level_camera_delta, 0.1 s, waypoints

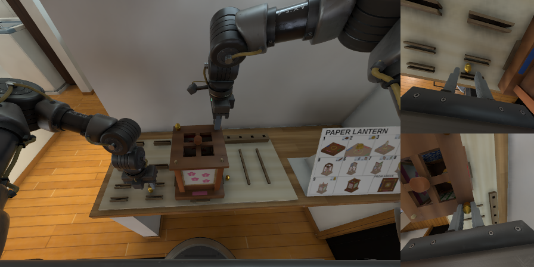R 58 374 385, 0 100 0, -4 0 100, 17. L -218 591 248, 0 100 -1, 100 0 5, 36. Base. Head 0 48. Camera 656, 0 74 67, 100 1 0

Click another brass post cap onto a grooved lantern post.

R500507500500499501483 L500500500500499500500 B500500500 E499500
